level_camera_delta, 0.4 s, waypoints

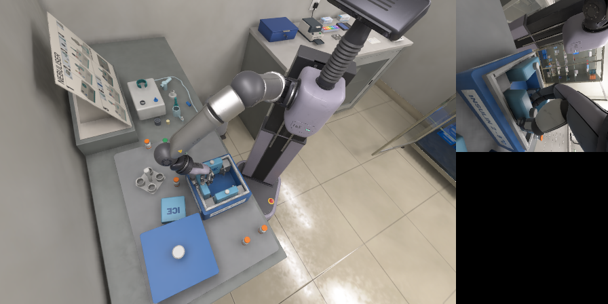R 9 695 307, 18 91 -37, 90 0 44, 24, tips 13 20 105, 21 57 106, 6 57 106, -9 36 46. Base. Camera 806, 12 83 54, 99 -15 0

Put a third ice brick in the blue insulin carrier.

R500470500500500500512t500494500i500506500m500507500r500499504 B500500500
